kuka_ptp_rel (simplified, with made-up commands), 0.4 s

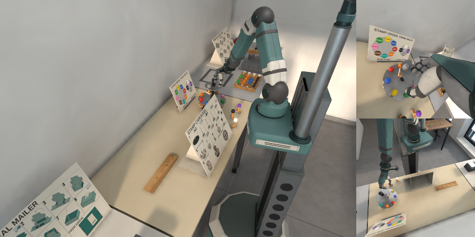R joints 56 29 124 -12 6, 360 -411 271, 7 1 -100, 49 -87 2, 44, tips 15 17 124, 24 77 125, 6 76 125. Torso joints 796. Base. Camera 232 1128 1139, 20 -77 -61, -97 -26 1

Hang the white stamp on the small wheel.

PTP_REL {A1 6.88, A2 7.01, A3 14.15, A4 -22.93, A5 11.36}
GRIP(44.5)
